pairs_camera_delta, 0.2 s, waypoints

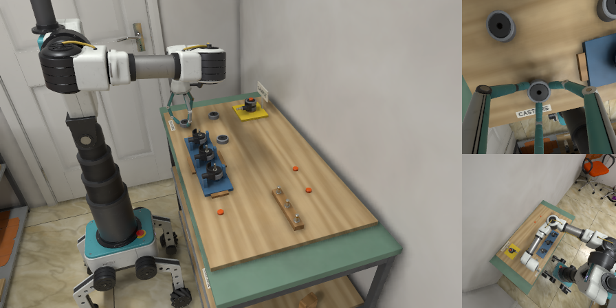R -200 -143 1468, 3 81 59, -47 53 -71, 44, tips 0 -28 198, 24 14 199, -25 14 199. Base. Camera 782, -3 -81 -59

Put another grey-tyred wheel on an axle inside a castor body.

position x=+3 y=-26 z=-30 grip=-15 thumb thumb_x=+0 thumb_y=+14 thumb_z=-4 index index_x=-19 index_y=-12 index_z=-6 middle middle_x=+20 middle_y=-11 middle_z=-6
